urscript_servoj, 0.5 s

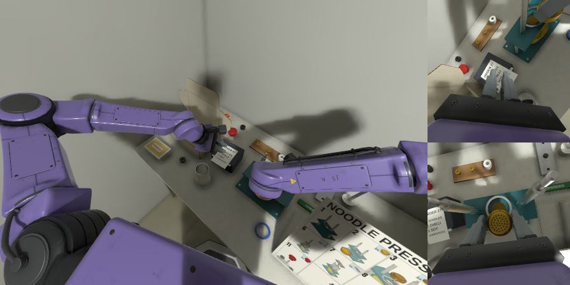R joints 120 19 54 127 48 85 106, 421 -83 152, 46 -20 -87, -38 -92 0, 56. L joints 113 60 55 125 73 40 -34, 486 117 180, 36 -50 -79, -93 -10 -37, 15. Torso joints 745. Base. Camera 122 25 694, 58 20 -79, 33 -94 0
servoj([2.0872, 0.3318, 0.9438, 2.2184, 0.8381, 1.4893, 1.8562]) # right
rq_move(103) # right
servoj([1.9703, 1.0409, 0.9676, 2.1733, 1.2726, 0.6950, -0.5975]) # left
rq_move(216) # left
set_torso([0.745])
set_base([0.000, 0.000, 0.0000])

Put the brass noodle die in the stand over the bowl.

servoj([2.0473, 0.3613, 0.8920, 2.1381, 0.8078, 1.4260, 1.8090]) # right
rq_move(130) # right
servoj([1.9705, 1.0433, 0.9670, 2.1753, 1.2716, 0.6946, -0.5976]) # left
set_base([0.000, 0.000, 0.0002])
